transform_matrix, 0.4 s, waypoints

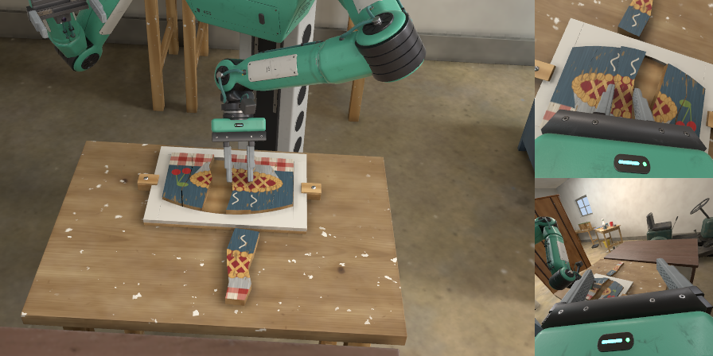R 496 -180 304, 58 81 -7, 81 -58 -5, 110. L 484 190 40, 52 31 -80, 50 -86 0, 33. Camera 1503 690 1016, -70 -30 -65, -42 90 4
right matrix: 0.079 0.813 0.577 0.496 0.031 -0.580 0.814 -0.180 0.996 -0.046 -0.071 0.304; gripper: 0.110
left matrix: 0.690 0.503 0.520 0.484 0.399 -0.864 0.306 0.190 0.604 -0.004 -0.797 0.040; gripper: 0.033

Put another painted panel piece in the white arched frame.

right matrix: 0.078 0.813 0.577 0.496 0.032 -0.580 0.814 -0.180 0.996 -0.045 -0.071 0.304
left matrix: 0.693 0.503 0.516 0.484 0.395 -0.864 0.312 0.190 0.602 -0.012 -0.798 0.040; gripper: 0.048
